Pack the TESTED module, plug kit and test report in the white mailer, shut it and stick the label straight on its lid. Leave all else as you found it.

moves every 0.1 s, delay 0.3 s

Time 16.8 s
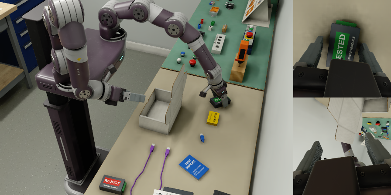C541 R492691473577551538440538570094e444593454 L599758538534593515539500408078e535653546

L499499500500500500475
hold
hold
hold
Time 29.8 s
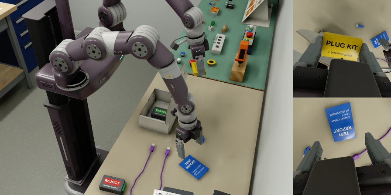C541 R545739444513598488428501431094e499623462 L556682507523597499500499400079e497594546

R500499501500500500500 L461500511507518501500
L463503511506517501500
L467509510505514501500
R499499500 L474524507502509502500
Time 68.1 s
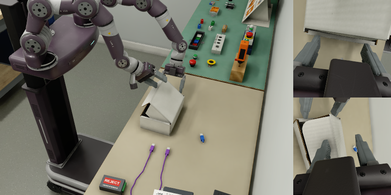C541 R519717524574566511567430474055e448615517 L533743540483589458407500537090e501639579

R475483498499501500500
R469490502496504503500
R466500506494508505460
R466510509492510506460
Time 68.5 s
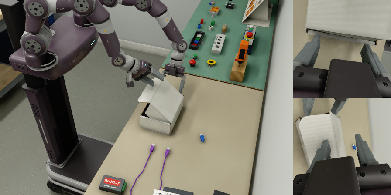C541 R514713523574566511566429474055e445612516 L533743540483589458407500537090e501638579

R468517510492510507460
R476527508494507505485
R486534504496504503500
R496536500
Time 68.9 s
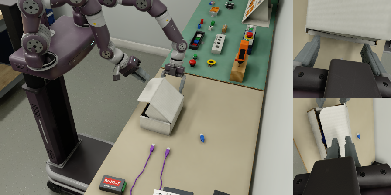C541 R500714526570571497568432473012e438606523 L533743540483589458407500537090e501639579

R504533498
R507526496
R507518496
R504508497500500500500
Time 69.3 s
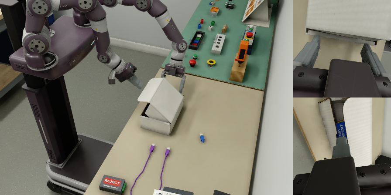C541 R496727527567574489569433473000e443615530 L533743540483589458407500537090e501638579

R501502499
hold
hold
R500500499
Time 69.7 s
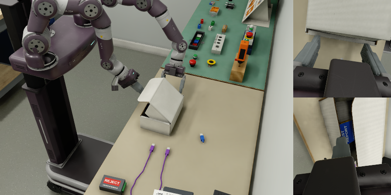C541 R498734526566574489570433473000e447623530 L533743540483589458407500537090e501638579

hold
R503501498500500499500
R509502496499500498500
R515505493499500497500
R520509491499500496500
R521511491499500497500
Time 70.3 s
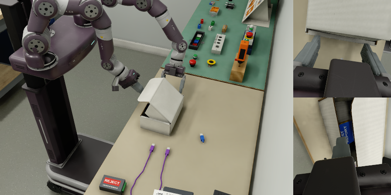C541 R499735526567573489569433473000e448623529 L533743540483589458407500537090e501638579

R519513491499500498500
R518515492
R517516493
R515514494
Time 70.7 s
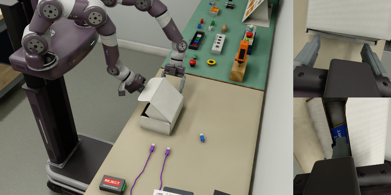C541 R508739523570570488566429475000e452629527 L533743540483589458407500537090e501638579

R511512495
R507510496
R504507498
R502505498
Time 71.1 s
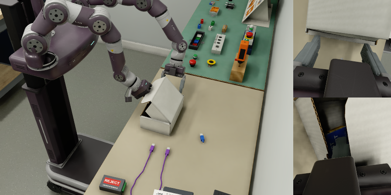C541 R515746520571570487566429475000e456637525 L533743540483589458407500537090e501638579

hold
hold
R503504498
R506504497
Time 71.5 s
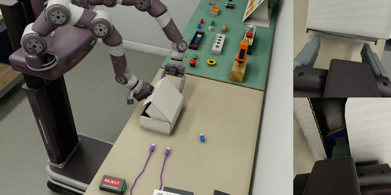C541 R516747519571569487565428475000e457640524 L533743540483589458407500537090e501639579

R509504496
R510504495
R509503496
R507502496
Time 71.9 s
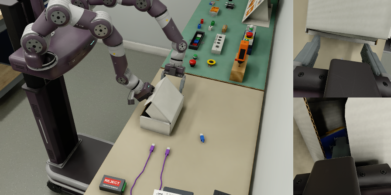C541 R518748519571569487565428475000e457641524 L533743540483589458407500537089e501639579

R503498498
R498495500
R497495501
hold
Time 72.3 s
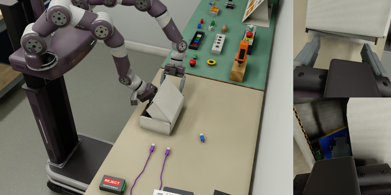C541 R521747517571569487565428475000e458641523 L533743541483589458407500537089e501639579

hold
hold
R496496501
R491492503
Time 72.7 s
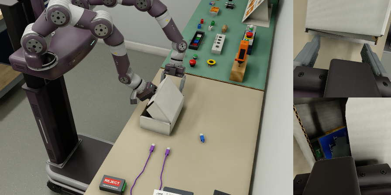C541 R520746518571569487565428475000e458640523 L533743541483589458407500537089e501639579

R485487505
R480484507
R476481509
R474479511
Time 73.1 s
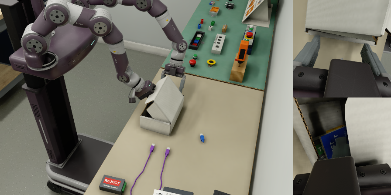C541 R518744518571569487565429475000e457638523 L533743541483589458407500537089e501638579

R470479511
R467479513
R466480514501499500500
R469480515503498499500
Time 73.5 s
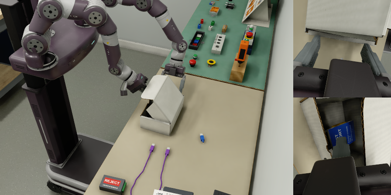C541 R508736523571570488565429475000e452629526 L533743540483589458407500537089e501638579

R479480514506494498500
R490479514508491498500
R499477511509490497500
R502475509509490497500
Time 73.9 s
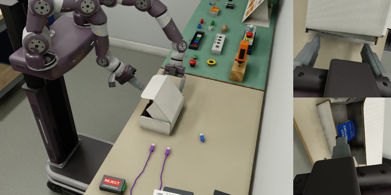C541 R495727529572569491565429474000e444619531 L533743540483589458407500537089e501639579

R505476504506493498500
R507479499
R505487498501499500500
hold
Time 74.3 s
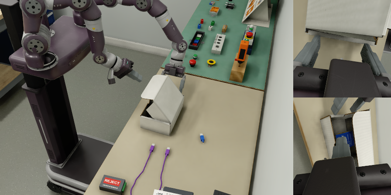C541 R495717533575566509566429475000e439612526 L533743540483589458407500537089e501639579

hold
hold
R504494497500500500540 L498506499
R509488495500500500540
R514484492500500500540
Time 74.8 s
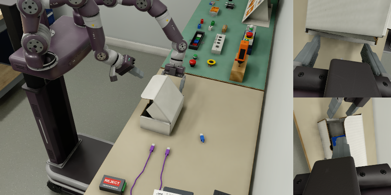C541 R497713533574566511566430475000e437607523 L533743540483589458407500537089e501639579

R519484489500500500527
R525489488
R528496488
R525503489
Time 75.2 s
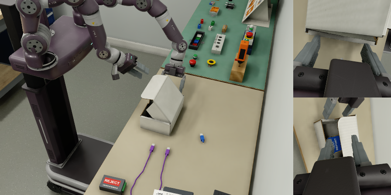C541 R500709531574566511566430475040e436605522 L533743540483589458407500537089e501639579

R519508491
R511515495
R504519498
R500522499
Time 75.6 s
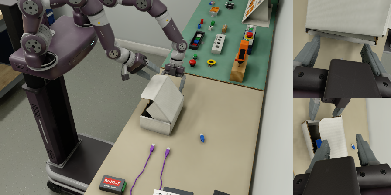C541 R512707526574566511566430475058e440605518 L533743540483589458407500537089e501639580

R499522499
R500522499
R503520498
R505515497
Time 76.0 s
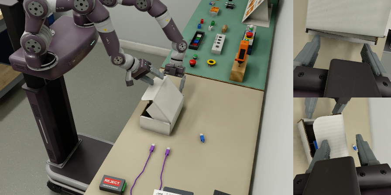C541 R515715525574566511566430475058e445612517 L533743540483589458407500537089e501639580

R506510497
R504507498
R500507499
R497508500
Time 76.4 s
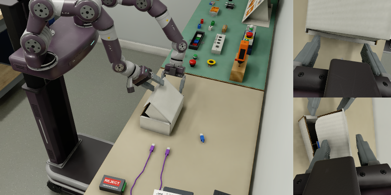C541 R515722525574566512566430474058e449619517 L533743540483589458407500537089e501639580

R496509501
R496511502
R495513502500500500484
R494515501
